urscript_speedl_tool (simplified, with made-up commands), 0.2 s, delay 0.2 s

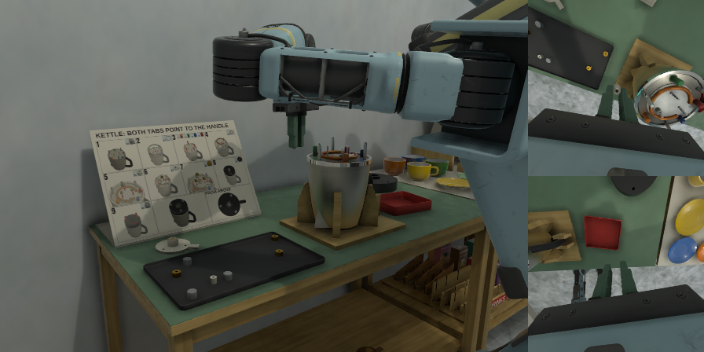R 468 98 1238, 1 100 -1, 71 0 71, 16. L 76 151 970, 1 100 -1, 71 0 70, 12. Base. Camera 395, 0 23 97, 100 0 0

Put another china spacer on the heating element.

right: speedl(in_tool([0.000, 0.000, 0.000, 0.00, 0.00, 0.00]), a=5)
right: rq_move(218)
left: speedl(in_tool([-0.030, 0.224, -0.007, -0.02, 0.02, -0.61]), a=5)
left: rq_move(237)
set_base([0.000, 0.000, 0.00])
